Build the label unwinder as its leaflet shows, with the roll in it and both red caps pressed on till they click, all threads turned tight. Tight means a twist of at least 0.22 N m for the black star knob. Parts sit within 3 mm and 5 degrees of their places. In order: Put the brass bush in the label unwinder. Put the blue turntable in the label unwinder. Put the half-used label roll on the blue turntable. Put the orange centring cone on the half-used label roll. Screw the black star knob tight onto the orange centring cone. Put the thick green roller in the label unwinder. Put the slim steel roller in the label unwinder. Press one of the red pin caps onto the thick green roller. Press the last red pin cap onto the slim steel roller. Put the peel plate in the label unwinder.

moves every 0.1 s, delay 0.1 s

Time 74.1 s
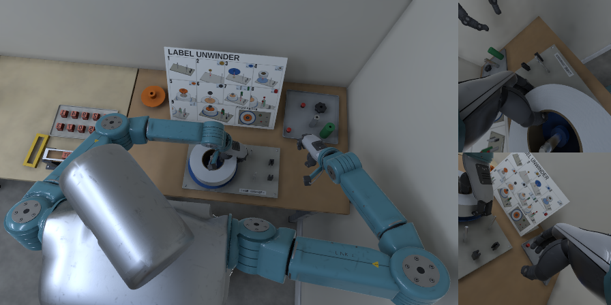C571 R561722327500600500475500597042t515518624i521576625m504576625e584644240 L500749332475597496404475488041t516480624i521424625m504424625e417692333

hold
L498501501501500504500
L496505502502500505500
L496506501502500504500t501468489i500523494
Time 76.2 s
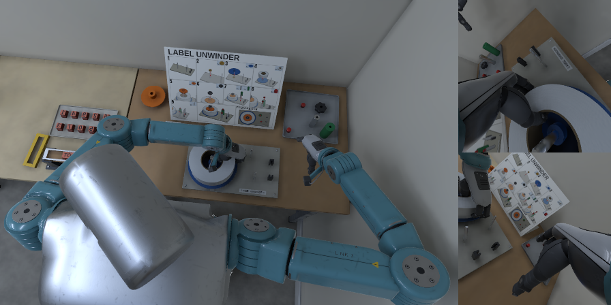C571 R561722327500600500475500597072t515487623i515606624m506543574e584644240 L499754332472596499405472487041t515479624i522425625m504423625e417693333

R501498506500502500500t500511502i500494502 L500501500500500500500t501485497i499511498m500506499
R504496515500504500500t500516502i500489502 L500501501500499500500t500501500i499500500m501500500
R508500528500507500500t500514500i500488501 L500501501500497501500i500499500m500499500
R513508541500509500500t500510500i500489500 L500501502500497501500t500501500i500498500m500498500
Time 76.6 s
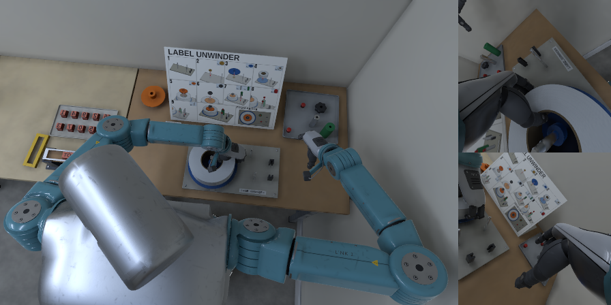C571 R562721331500600500479500598056t515500625i515597626m506543574e585645242 L499754333473596499405473486044t515482624i521424625m504423625e417693333

R516514548500511499500t500509499i500490499 L499494501500498501500t500501500i500498500m500497500
R518515550500512499500t500506500i500496500 L499483501t500502500i500497500m500496500
R520515550500512499500i500495500 L494472502500499500500t500510500i500491500m500492500
R522515549500512499500t500503500i500496500 L484465504500497498500t500508500i500493500m500495500
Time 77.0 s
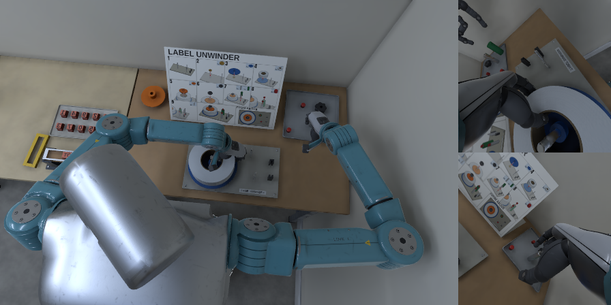C571 R569727351500600500495500600041t515510624i515587625m506543574e588664256 L498749333472596498405472483049t515484624i522421625m504419625e417692333

R524515548501512499500t500509500i500489500m500500498 L470468509500495497500m500498500e466485515
R525514548501512499500t500501500i500498500m500501500 L457478514500493497500t500502500
R526515547501511499500t500498500m500500501e482524544 L449488517500493497500t501507500i499502500
R527517546501511499500m500500501 L449493520500493497500t500502500
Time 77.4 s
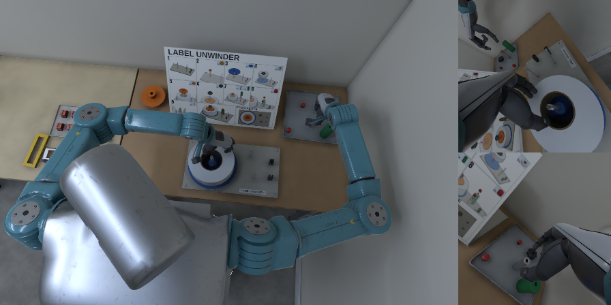C571 R580734374499600499514501599035t515513624i515581625m506544574e581684278 L482737339477597497406477475060t515490624i521414625m504416626e398686339

R528523542501512498500 L451496523500492497500i500502500
R527530538500512498500 L453497525500492497500t500499500
R521533528500511498500 L453498527501493497500t500499500
R513534516501509499500 L454500529501493497500
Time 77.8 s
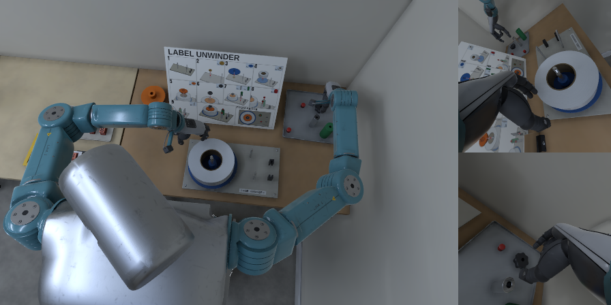C571 R591746389499600499530502595038t515511624i515583625m506544574e570690296 L462736349483598495408482464060t515490624i521416625m504416626e375686337

R507528507501506499500 L456500530501493497500
R504517503 L458501532501493497500
R502507501 L459502536501493497500e469494488
R501502500 L461503538501492497500e474494489
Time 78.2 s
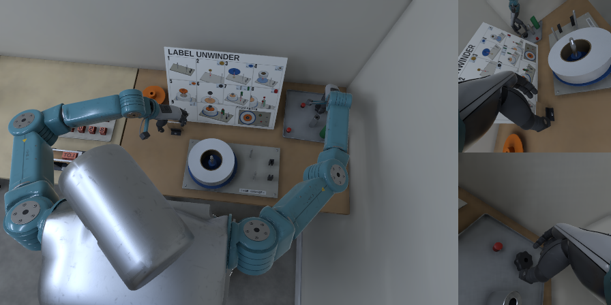C571 R593754391499600499535501594038t515511624i515583625m506544574e565693301 L444736363488599495412487454060t515490624i521416625m504416626e359685332

R501501500500501499500 L464503540502492497500e481496490
L467505541502493497500e487499492
R500500500 L470507543502493497500e494500496
L473509546502493497500
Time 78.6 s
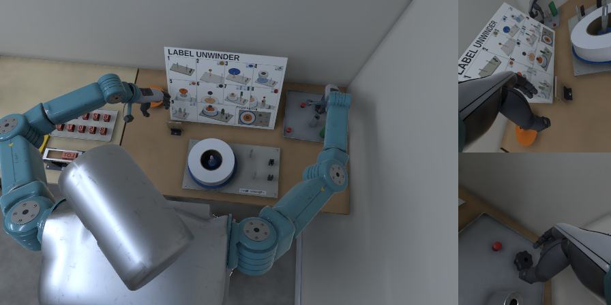C571 R593754391500600499536501593038t515511624i515583625m506544574e565693301 L431738378493600496416492446060t515490624i521416625m504416626e354684329

L478511547502493497500
L482515547502492497500
L488519540503493497500
L494522529503494498500
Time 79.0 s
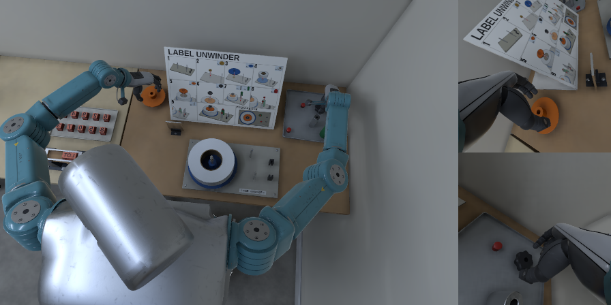C571 R593754391500600499536501593038t515511624i515583625m506544574e565693301 L422743398498600498422497437060t515490624i521416625m504416626e357686330

L498519516502496499500
L500512506
L500507501
hold
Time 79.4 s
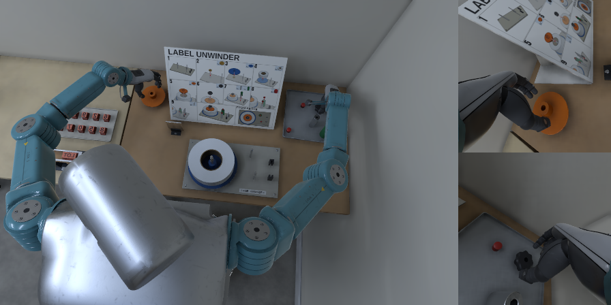C571 R593754391500600499536501593038t515511624i515583625m506544574e565693301 L421750404500600500425500434060t515490624i521416625m504416626e362690331

L501501500
hold
hold
L500501500i500501500m500501500
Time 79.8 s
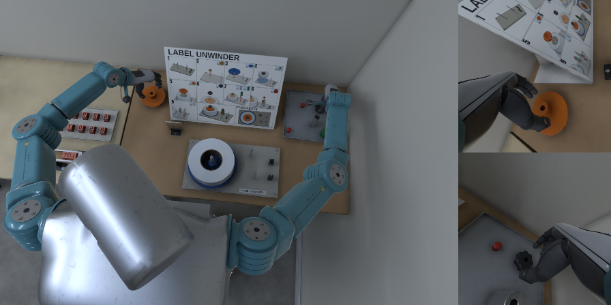C571 R593754391500600499536501593038t515511624i515583625m506544574e565693301 L421750404500600500425500434060t515490624i521416625m504416626e362690331

L501504500t500495500i500505500m500505500
L502508501500500499500
L501512501t500495500i500505500m500505500
L500514501t500496500i500504500m500504500
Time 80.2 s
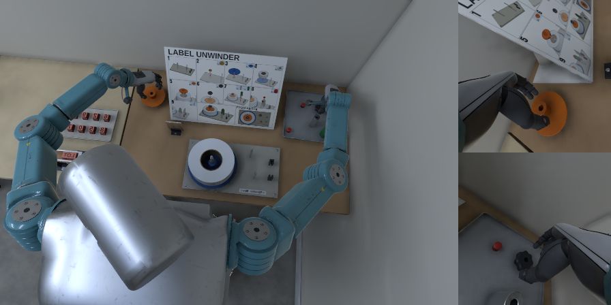C571 R593754391500600499536501593038t515511624i515583625m506544574e565693301 L422753404500600500425500434052t515486624i521420625m504420626e363691331

L500512500t500497500m500502500
L501507500t500489499i500507499m500504499
Lt500499500i500501500m500501500
hold
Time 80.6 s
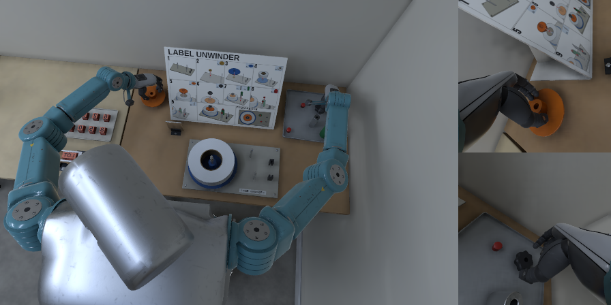C571 R593754391500600499536501593038t515511624i515583625m506544574e565693301 L422757404501600500425500434040t515480624i521426625m504424625e365693331

hold
hold
Lt500498500i500503500m500503500
Lt500495500i500505500m500505500
Lm500505500
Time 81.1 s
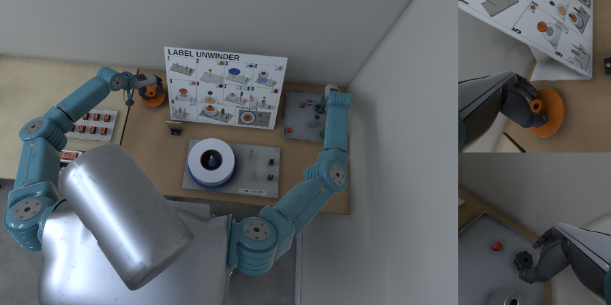C571 R593754391500600499536501593038t515511624i515583625m506544574e565693301 L422757404501600500425500434040t515481624i521427625m504426625e365693331

Lt500496500i500505500m500505500
Lt500496500i500505500m500505500
Lt500496500i500505500m500505500
Lt500496500i500505500m500505500
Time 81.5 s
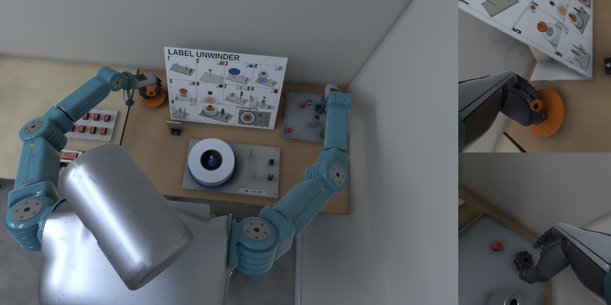C571 R593754391500600499536501593038t515511624i515583625m506544574e565693301 L422757404500600500425500434029t515476625i521433625m504432626e365693331

Lt500495500i500505500m500505500
Lt500495500i500505500m500505500
Lt500499500i500501500m500501500
Lt500492498i499504499m500502499
Lt501484495i499509496m500505497
L500499500t501479494i499512496m500507497
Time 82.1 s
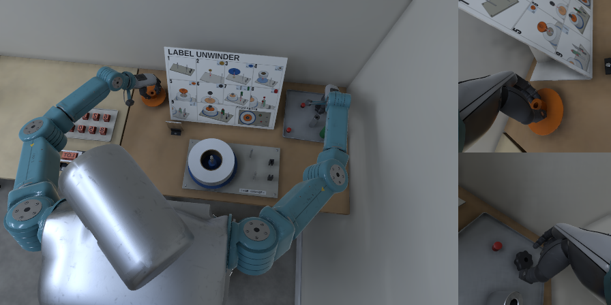C571 R593754391500600499536501593038t515511624i515583625m506544574e565693301 L422757404500600500425500434023t516473625i521436626m504436626e365693331

L500489499500501500500t501481494
L500476498500503500500t501481494i500513496m500508497
L499464491500507500500e484482501
L500457482500511500500
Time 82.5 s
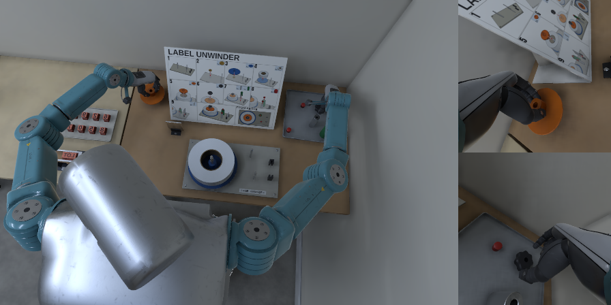C571 R593754391500600499536501593038t515511624i515583625m506544574e565693301 L422750404500600500423500436020t516472624i521437625m504436625e363691331

L504461470500512500500
L509469459500513500500
L514478453499513500500
L520483453499513500500
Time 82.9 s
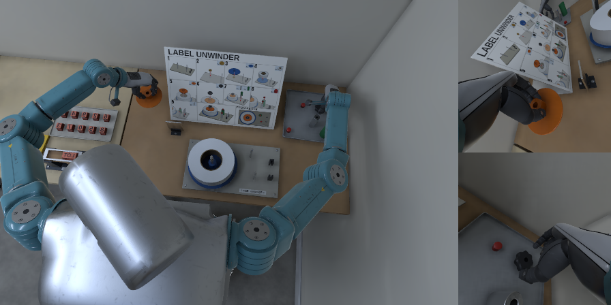C571 R593754391500600499536501593038t515511624i515583625m506544574e565693300 L424735390500600501413501451020t515472624i522438625m504436625e353685329

L525488453499514500500
L528490454499514500500e499496501
L532491456499513500500
L535491459500513500500
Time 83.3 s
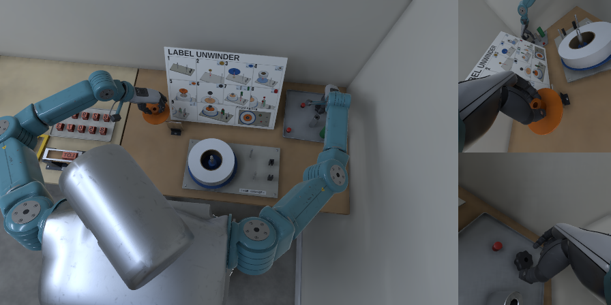C571 R593754391500600499536501593038t515511624i515583625m506544574e565693300 L435730370500600501405500468020t515472624i522438625m504436625e350683327

L536491460500513500500
L537491462499513500500
L539491464499513500500
L541491465500513500500
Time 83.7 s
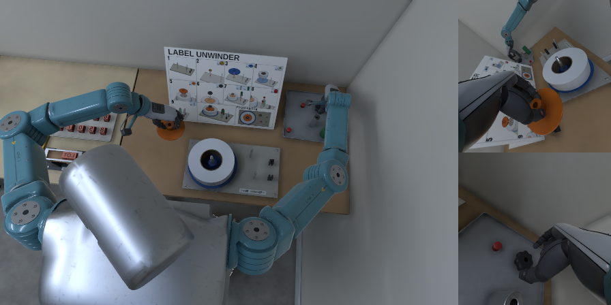C571 R593754391500600499536501593038t515511624i515583625m506544574e565693300 L450726354500600500401500487020t515472624i522438625m504436625e356683331

L542491467500513499500
L543492468499514499500e539498514
L544493469499513500500e543497513
L544494472500512500500e545497511
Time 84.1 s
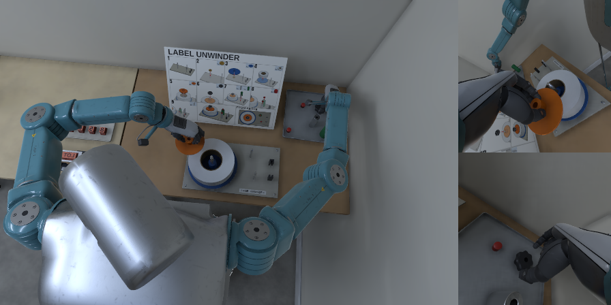C571 R593754391500600499536501593038t515511624i515583625m506544574e565693300 L468723339500600500400500507020t515472624i522438625m504436625e371684337

L538498477500511500500
L530501483500509499500
L517503490500505499500
L506504496
